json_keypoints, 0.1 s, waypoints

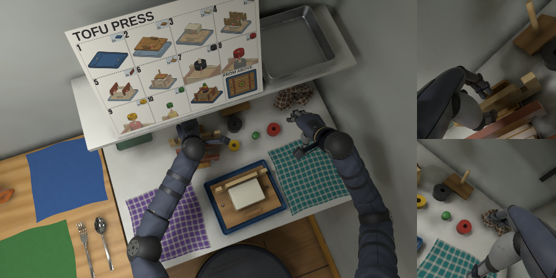R 551 -311 175, 0 0 -100, 100 0 0, 96, tips 15 -12 123, 21 106 124, 4 106 125, -13 107 122, -28 104 102. L 689 8 77, 0 1 -100, -99 14 0, 27, tips 15 -26 124, 24 -68 125, 6 -67 125, -10 -40 66, -21 -39 59. Base. Camera 341 84 1180, 28 -11 -96, -33 -94 1
{"right": {"points": [550.8, -310.6, 294.9, 492.7, -310.6, 174.9, 608.7, -310.6, 174.8], "thumb": [14.9, -12.0, 123.1], "index": [21.1, 105.6, 124.2], "middle": [3.9, 106.3, 125.3], "ring": [-12.6, 106.7, 121.6], "little": [-28.2, 104.4, 102.2]}, "left": {"points": [688.8, 7.3, 196.7, 665.6, 11.1, 76.7, 711.9, 4.7, 76.7], "thumb": [15.1, -25.8, 124.2], "index": [23.7, -67.6, 125.3], "middle": [6.4, -67.4, 125.5], "ring": [-9.8, -40.2, 66.0], "little": [-21.1, -39.1, 59.4]}, "base": [0.0, 0.0, 0.000]}

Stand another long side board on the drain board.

{"right": {"points": [550.6, -310.4, 295.3, 492.6, -310.4, 175.3, 608.6, -310.4, 175.3]}, "left": {"points": [689.0, 7.7, 192.3, 666.0, 11.2, 72.3, 712.3, 5.2, 72.3], "thumb": [15.0, -25.6, 124.2], "index": [23.9, -67.7, 125.4], "middle": [6.4, -67.6, 125.5], "ring": [-9.9, -40.4, 65.3], "little": [-21.1, -39.3, 59.8]}, "base": [-0.8, 0.0, 0.000]}
